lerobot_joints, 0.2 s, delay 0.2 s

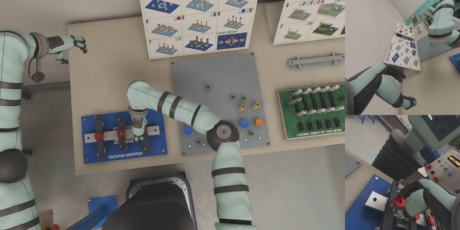R joints 79 27 -77 68 152 -107 -71, 433 -27 79, 0 0 -100, -93 38 0, 22, tips 13 23 104, 20 57 105, 5 58 105. L joints 91 31 -43 36 118 -95 -12, 662 123 296, 0 0 -100, -49 87 0, 50, tips 13 -8 105, 20 -71 106, 5 -71 106. Torso joints 298. Base. Camera 308 -125 1042, 17 -2 -99, -15 -99 0
{"right_j1.pos": 79.3, "right_j2.pos": 26.7, "right_j3.pos": -76.9, "right_j4.pos": 67.9, "right_j5.pos": 152.4, "right_j6.pos": -107.1, "right_j7.pos": -70.9, "right_grip.pos": 27, "right_thumb_x.pos": 12.9, "right_thumb_y.pos": 23.0, "right_thumb_z.pos": 104.3, "right_index_x.pos": 20.3, "right_index_y.pos": 57.0, "right_index_z.pos": 104.7, "right_middle_x.pos": 5.4, "right_middle_y.pos": 57.9, "right_middle_z.pos": 105.0, "left_j1.pos": 91.1, "left_j2.pos": 31.3, "left_j3.pos": -42.8, "left_j4.pos": 35.8, "left_j5.pos": 118.2, "left_j6.pos": -94.8, "left_j7.pos": -11.7, "left_grip.pos": 62, "left_thumb_x.pos": 12.6, "left_thumb_y.pos": -8.1, "left_thumb_z.pos": 104.6, "left_index_x.pos": 20.3, "left_index_y.pos": -70.6, "left_index_z.pos": 105.5, "left_middle_x.pos": 5.4, "left_middle_y.pos": -70.7, "left_middle_z.pos": 105.6, "t1.pos": 298.0, "forward.pos": 0.0, "left.pos": 0.0, "turn_left.pos": 0.0}

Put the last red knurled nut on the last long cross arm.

{"right_j1.pos": 78.3, "right_j2.pos": 26.0, "right_j3.pos": -76.8, "right_j4.pos": 66.6, "right_j5.pos": 151.5, "right_j6.pos": -106.9, "right_j7.pos": -72.0, "right_grip.pos": 9, "right_thumb_x.pos": 13.8, "right_thumb_y.pos": 35.9, "right_thumb_z.pos": 101.0, "right_index_x.pos": 18.6, "right_index_y.pos": 50.9, "right_index_z.pos": 104.1, "right_middle_x.pos": 5.2, "right_middle_y.pos": 51.1, "right_middle_z.pos": 102.9, "left_j1.pos": 91.2, "left_j2.pos": 31.2, "left_j3.pos": -42.8, "left_j4.pos": 35.4, "left_j5.pos": 118.2, "left_j6.pos": -94.8, "left_j7.pos": -11.9, "left_grip.pos": 62, "left_thumb_x.pos": 12.7, "left_thumb_y.pos": -7.8, "left_thumb_z.pos": 104.6, "left_index_x.pos": 20.3, "left_index_y.pos": -71.2, "left_index_z.pos": 105.5, "left_middle_x.pos": 5.4, "left_middle_y.pos": -71.2, "left_middle_z.pos": 105.7, "t1.pos": 297.9, "forward.pos": 0.0, "left.pos": 0.0, "turn_left.pos": 0.0}
